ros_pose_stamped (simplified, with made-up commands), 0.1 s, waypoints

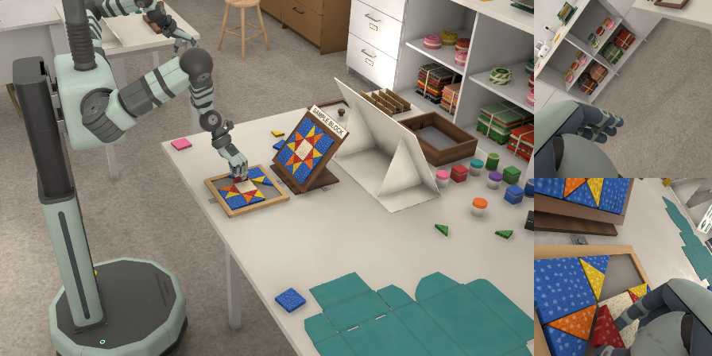R 446 -230 885, 1 1 -100, 49 -87 0, 9, tips 13 24 104, 13 55 105, 5 37 56, -8 35 50. L 441 400 1050, -1 0 -100, -99 -17 1, 81, tips 13 10 103, 18 -89 104, 3 -89 105, -11 -90 102. Base. Camera 3 -1663 1929, 29 77 -57, 94 -35 0
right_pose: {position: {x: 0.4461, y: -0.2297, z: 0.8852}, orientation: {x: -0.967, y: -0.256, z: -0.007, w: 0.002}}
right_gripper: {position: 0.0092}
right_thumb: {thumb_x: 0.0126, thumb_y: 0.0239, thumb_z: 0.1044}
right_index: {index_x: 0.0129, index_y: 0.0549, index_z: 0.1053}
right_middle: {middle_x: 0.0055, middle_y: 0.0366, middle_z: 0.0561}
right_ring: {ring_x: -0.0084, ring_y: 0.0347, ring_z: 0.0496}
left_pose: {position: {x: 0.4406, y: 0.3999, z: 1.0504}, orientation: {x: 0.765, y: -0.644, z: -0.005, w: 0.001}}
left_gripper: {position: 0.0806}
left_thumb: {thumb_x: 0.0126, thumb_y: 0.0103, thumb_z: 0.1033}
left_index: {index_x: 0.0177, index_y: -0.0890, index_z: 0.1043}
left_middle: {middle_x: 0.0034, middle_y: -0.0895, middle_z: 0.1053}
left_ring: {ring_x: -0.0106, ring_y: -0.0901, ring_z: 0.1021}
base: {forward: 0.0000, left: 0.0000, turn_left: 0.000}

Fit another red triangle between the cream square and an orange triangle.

right_pose: {position: {x: 0.4479, y: -0.2308, z: 0.8802}, orientation: {x: -0.967, y: -0.256, z: -0.002, w: 0.001}}
right_gripper: {position: 0.0098}
right_thumb: {thumb_x: 0.0125, thumb_y: 0.0229, thumb_z: 0.1044}
right_index: {index_x: 0.0130, index_y: 0.0560, index_z: 0.1053}
right_middle: {middle_x: 0.0054, middle_y: 0.0366, middle_z: 0.0565}
right_ring: {ring_x: -0.0084, ring_y: 0.0349, ring_z: 0.0502}
left_pose: {position: {x: 0.4412, y: 0.3998, z: 1.0502}, orientation: {x: 0.763, y: -0.647, z: -0.003, w: -0.001}}
base: {forward: 0.0002, left: 0.0010, turn_left: 0.000}
